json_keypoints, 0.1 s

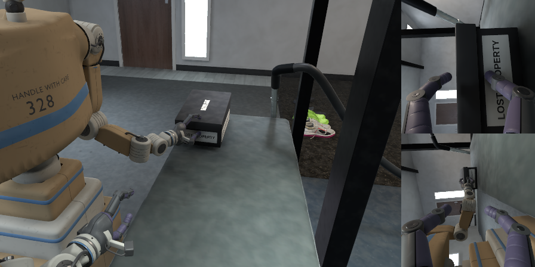R 314 -97 240, 15 98 -10, -10 -9 -99, 54, tips 0 -35 146, 0 35 146. L 379 488 198, 51 86 -2, 0 -2 -100, 54, tips 0 36 146, 0 -35 147. Camera 574 -642 719, -15 89 -44, 99 17 2
{"right": {"points": [296.0, -215.3, 252.5, 318.0, -94.1, 277.2, 310.3, -100.5, 203.6], "thumb": [0.0, -35.5, 145.7], "index": [0.0, 35.4, 146.4]}, "left": {"points": [318.0, 384.7, 199.8, 379.2, 487.2, 160.6, 379.4, 488.5, 234.9], "thumb": [0.0, 35.9, 146.0], "index": [0.0, -35.0, 146.5]}}

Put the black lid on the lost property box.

{"right": {"points": [296.1, -215.3, 252.6, 318.0, -94.1, 277.0, 310.3, -100.5, 203.8], "thumb": [0.0, -36.0, 145.6], "index": [0.0, 35.9, 146.3]}, "left": {"points": [317.1, 375.8, 199.8, 378.3, 478.3, 160.8, 378.5, 479.6, 234.8], "thumb": [0.0, 36.1, 146.0], "index": [0.0, -34.9, 146.5]}}
